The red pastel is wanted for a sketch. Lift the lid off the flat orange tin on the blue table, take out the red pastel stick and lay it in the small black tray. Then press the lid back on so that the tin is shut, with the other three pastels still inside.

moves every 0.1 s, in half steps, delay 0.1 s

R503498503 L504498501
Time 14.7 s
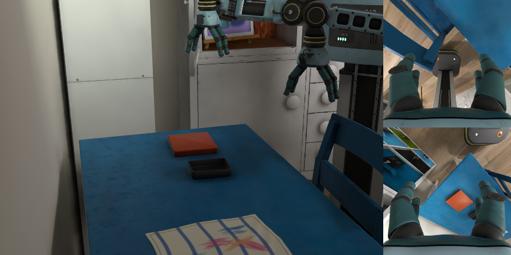C519 R510575670500600500584500445112t519434631i519566631m481566631r481434631e532547738 L583593592500600500416500555112t519566631i519434631m481434631r481566631e659548582

Rt500498499i500503499m500503499r500497499
Rt500490495i500511495m500511495r500489495
Rt500480489i500520489m500520489r500480489 L502500500
Rt500476484i500524484m500524484r500476484
Rt500482487i500519486m500519486r500481486
hold
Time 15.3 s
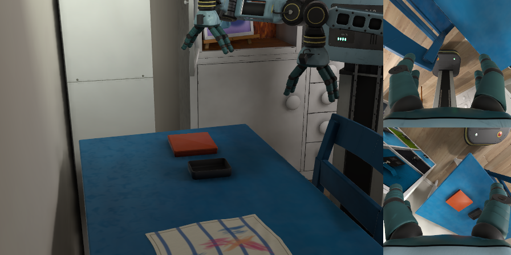C519 R511575670500600500584500445112t519412618i519587620m481587620r481413620e532547738 L583593592500600500416500555112t519566631i519434631m481434631r481566631e659548582

hold
Rt500499499
Ri500501499m500501499r500499499
R502502500500502500500
R494510499497508497500
R481524493492518492500
R468546486487532485500e496544491
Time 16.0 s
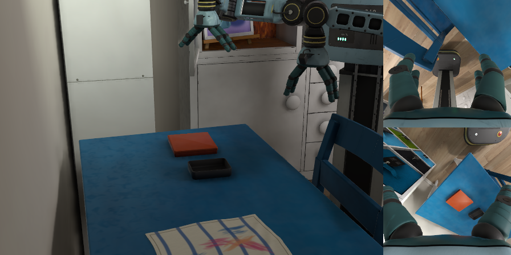C519 R510576670501600500583499444112t519406613i519594613m481594613r481406613e532547738 L583593592500600500416500555112t519566631i519434631m481434631r481566631e659548582

R457572473485544476500e493562478
R453598456484552471500e491576463
R457622432487556468500e488586439
R470640404494556468500e488592415
R485648377501554471500e486582388
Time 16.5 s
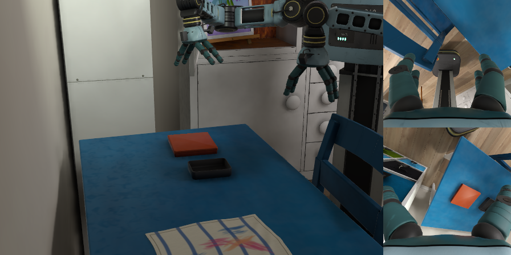C519 R502591664516598488562481424112t519406613i519594613m481594613r481406613e530559733 L583593592500600500416500555112t519566631i519434631m481434631r481566631e659548582

R503644354509548480500e490564366
R514630341516540492500e493540350 L504498501
R520604340521532505500e499514343
R516574350522526518500e506492347
R508542366522522530500e512474359
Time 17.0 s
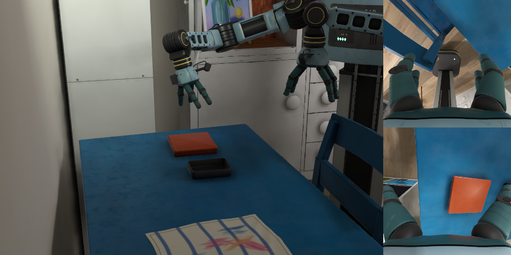C519 R501619636527596488531479407112t519406613i519594613m481594613r481406613e528572707 L583593592500600500416500555112t519566631i519434631m481434631r481566631e659548582

R496516388518518537500e515464378
R487496410513516538500e516460399
R483484434510512533500e518466424
R486482457506508526500e513474448
hold
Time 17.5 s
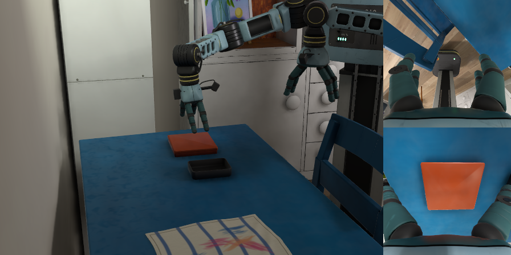C519 R499624615507600499521498402112t519406613i519594613m481594613r481406613e530566684 L583593592500600500416500555112t519566631i519434631m481434631r481566631e659548582

hold
hold
hold
R502498500
hold
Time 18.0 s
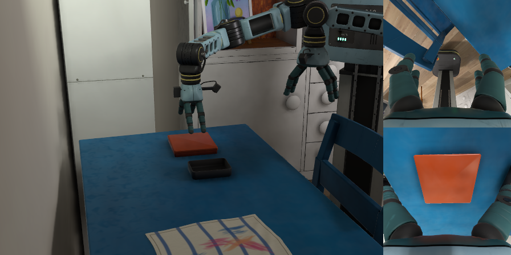C519 R497622612500600500520500402112t519406613i519594613m481594613r481406613e531564681 L583593592500600500416500555112t519566631i519434631m481434631r481566631e659548582

R502500500t500502502i500498501m500498501r500502501
R504518501i500496504m500496504r500504504
R504540501t500504503i500496503m500496503r500504503
R504558501t500502502i500497503m500497503r500503503
R502566500t500504504i500492506m500492506r500508506
R504562501t500501500i500499500m500499500r500501500
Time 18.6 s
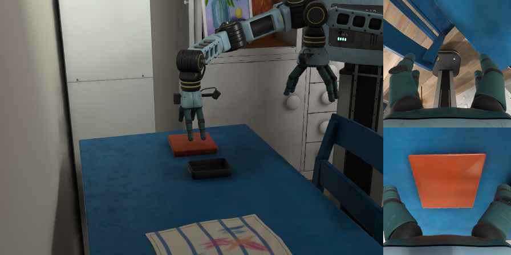C519 R497630612500600500520500402112t519409617i519589618m481589618r481411618e532567680 L583593592500600500416500555112t519566631i519434631m481434631r481566631e659548582

R504552501i500498501m500498501r500502501
R503532503t500504502i500493505m500493505r500507505
R504516501t500499499i500499500m500499500r500501500
Rt500499499i500503497m500503497r500496497
Rt500506503i500498500m500498500r500501500
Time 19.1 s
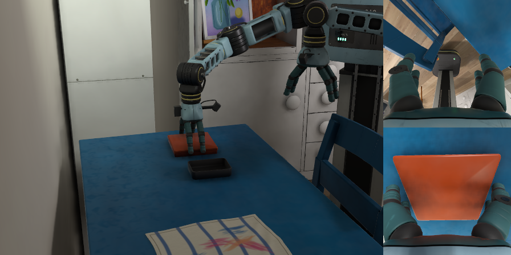C519 R497637612500600500520500402112t519411617i519586619m481586619r481414619e533569678 L583593592500600500416500555112t519566631i519434631m481434631r481566631e659548582

Rt500512508i500489507m500489507r500510506
Rt500513508i500488508m500488508
Rt500511507i500490507m500490507r500509506
Rt500499499i500500499m500500499r500499499
Rt500503501i500493503m500493503r500505502
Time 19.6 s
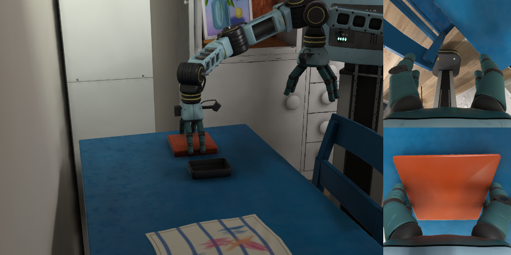C519 R497637612500600500520500402112t519420623i519580623m481581623r481420623e533569678 L583592592500600500416500555112t519566631i519434631m481434631r481566631e659548582

Rt500508504i500485507m500485507r500513506
Rt500510505i500484507m500484507r500515507
Rt500510505
Ri500486506
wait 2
R509502504500492500500
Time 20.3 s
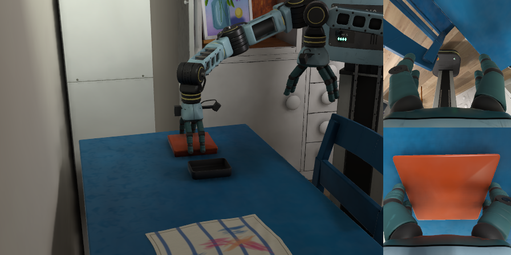C519 R497637611500600500520500402112t519420623i519579623m481579623r481420623e533569678 L583593592500600500416500555112t519566631i519434631m481434631r481566631e659548582

R517500506500482500500
R527500509500470500500
R536500511500460500500
R542498514500454500500
R544498513500450500500
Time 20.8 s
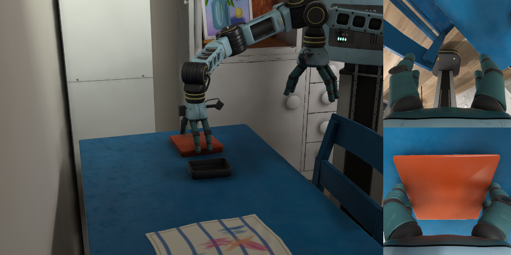C519 R502637613500600500539500408112t519421623i519579623m481579623r481421623e532570683 L583593592500600500416500555112t519566631i519434631m481434631r481566631e659548582

R544498513500450500500
R544498513500450500500
R546498513500450500500
R546500515500450498500
R546500513500448498500
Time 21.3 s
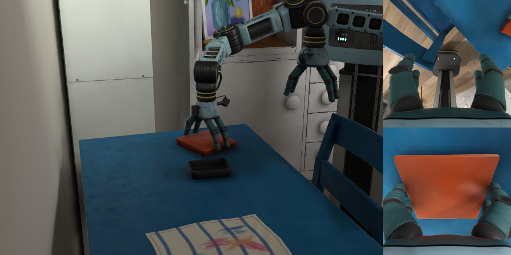C519 R509637614499600500565500424112t519421623i519578623m481578623r481421623e530570688 L583593592500600500416500555112t519566631i519434631m481434631r481566631e659548582

R544502513500450498500
R544502513500450500500
R542502512500452500500
R535502510500458500500
R529502509500468498500t500507504i500490505m500491505r500509505
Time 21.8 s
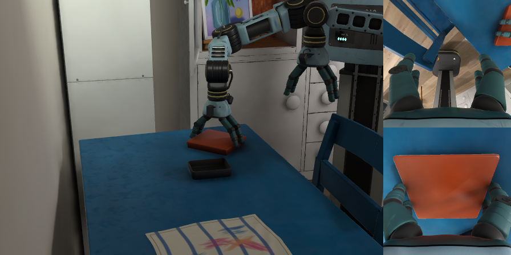C519 R518637617499600499587500450112t519421623i519578623m481578623r481421623e529570692 L583593592500600500416500555112t519566631i519434631m481434631r481566631e659548582

R519500505500480498500t500502501i500497502m500497502r500503502
R512502503t500499499i500501499m500501499r500499499
Rt500497498i500503498m500503498r500497498
Rt500495497i500505497m500505497r500495497
Rt500488492i500513492m500513492r500488492
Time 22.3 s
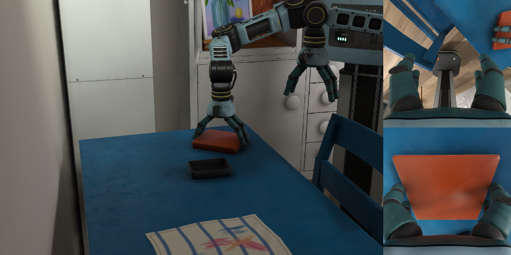C519 R520637617500600500592500460112t519418621i519581622m481581622r481418621e529570693 L583593592500600500416500555112t519566631i519434631m481434631r481566631e659548582

Rt500490494i500510494m500510494r500490493
Rt500494496r500494495
R501496502t500496497i500505496m500505496r500496496
R501484502t500498498r500497497
R502468500
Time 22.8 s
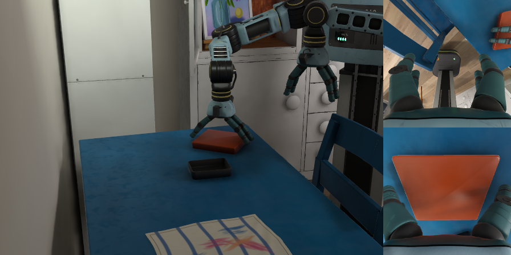C519 R520637617500600500592499461112t519406613i519593614m481593614r481410616e529570693 L583593592500600500416500555112t519566631i519434631m481434631r481566631e659548582

R502448500
R504434501r500496497
R504434501
R502446500
R502466500
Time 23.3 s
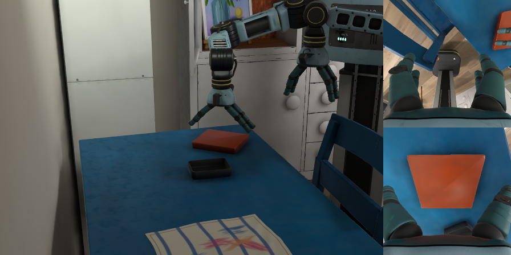C519 R521626617500600499592500460112t519406613i519595612m481595613r481406613e527566694 L583593592500600500416500555112t519566631i519434631m481434631r481566631e659548582

hold
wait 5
R504498501
R504496501
hold
hold
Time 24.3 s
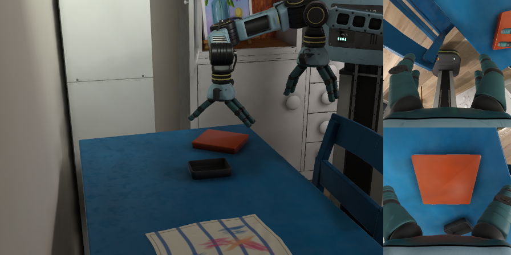C519 R521624617500600500592500461112t519406613i519595612m481595613r481405613e527566694 L583593592500600500416500555112t519566631i519434631m481434631r481566631e659548582

R504498501
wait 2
Rt500501501i500498501m500498501r500502501
Rt500507506i500492507m500492507r500508507
Rt500517513i500482513m500482513r500518513
Rt500524515i500476515m500476515r500524515
Rt500520511i500478512m500479512r500521512
Rt500512506i500486507
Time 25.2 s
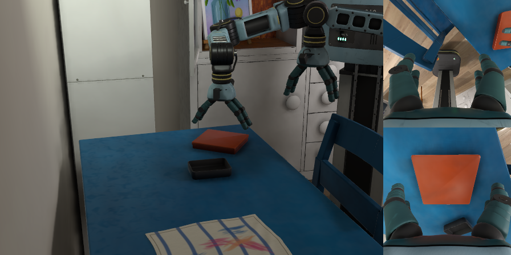C519 R521624617500600500592499461112t519422625i519580624m481580624r481420624e527566694 L583593592500600500416500555112t519566631i519434631m481434631r481566631e659548582

hold
hold
hold
R493490502497500495500t500512500i500487500m500487500r500513500 L487502503502498507500t500488500i500512500m500512500r500488500
R481480504495500486500 L469504507507496514500
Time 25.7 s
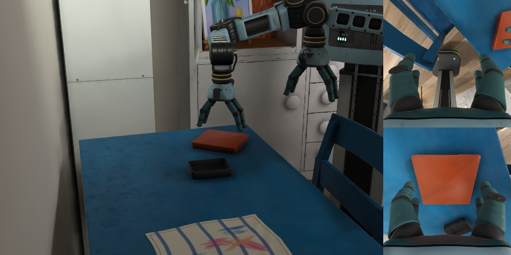C519 R521624617500600500592499461112t519434631i519566631m481566631r481434631e527566694 L583593592500600500416500555112t519566631i519434631m481434631r481566631e659548582

R464468504490500475500t500511500i500489500m500488500r500512500 L443508513512494526500t500489500i500511500m500511500r500489500
R452458503486500466500t500511500i500489500m500488500r500511500 L426512517516494535500t500489499i500510499m500510499r500489499
R446450503483500461500t500511500i500489500m500488500r500512500 L413514520519492540500t500489500i500511500m500511500r500489500
R441448504481500458500t500511500i500489500m500488500r500512500 L408514521523492543500t500489500i500511500m500511500r500489500
R441446504481500458500t500511500i500489500m500488500r500511500 L409516519522490544500t500488500i500512500m500512500r500488500
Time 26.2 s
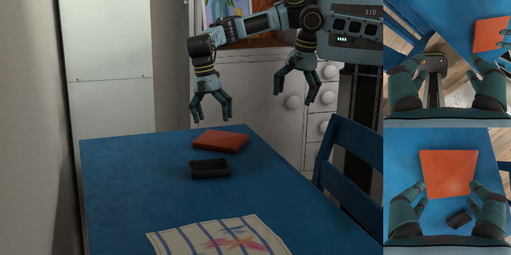C519 R513617618520598492590478461076t519455631i519546631m481546631r481454631e527564695 L570595595482598510416479550076t519545631i519453631m481453631r481547631e656551583

R441448504483502459500t500511500i500489500m500488500r500512500 L411520519522490546500t500488500i500511500m500511500r500489500
R452456503486502466500t500510500i500489500m500489500r500511500 L405526520522490546500t500494500i500511500m500511500r500489500
R465466502488502472500t500507499i500489499m500489499r500511499 L400534523522490546500t500495500i500505500m500505500r500495500
R481480502t500503500i500496500m500496500r500504500 L398538522522490544500i500505500m500505500r500495500
R493488502496500493500t500509498i500487498m500487498r500513498 L404542522520490544500t500496499i500505499m500505499r500495499
